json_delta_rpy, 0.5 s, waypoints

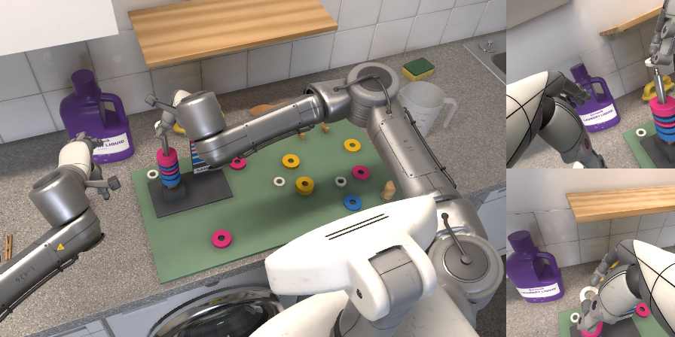R 695 83 283, 32 47 -82, 82 -57 0, 13, tips 16 30 122, 18 70 124, 7 49 68, -11 46 60. L 651 235 246, 32 -28 -91, -94 5 -34, 104, tips 9 10 133, 25 -112 135, 6 -113 135, -11 -113 131. Camera -78 221 1054, 57 -28 -77, -41 -91 3

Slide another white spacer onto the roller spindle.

{"right": {"position": {"x": -0.4, "y": 1.0, "z": -36.0}, "rotation": {"roll": 0.1, "pitch": -0.1, "yaw": 1.6}, "grip": 0.00, "thumb": {"thumb_x": -1.0, "thumb_y": 3.0, "thumb_z": -1.0}, "index": {"index_x": 0.9, "index_y": -4.0, "index_z": -1.3}, "middle": {"middle_x": 0.0, "middle_y": -1.0, "middle_z": 3.0}, "ring": {"ring_x": 0.0, "ring_y": -1.0, "ring_z": 3.4}}, "left": {"position": {"x": 0.7, "y": 1.4, "z": -0.8}, "rotation": {"roll": 0.3, "pitch": 0.4, "yaw": 0.1}, "middle": {"middle_x": 0.0, "middle_y": 0.1, "middle_z": 0.0}}}
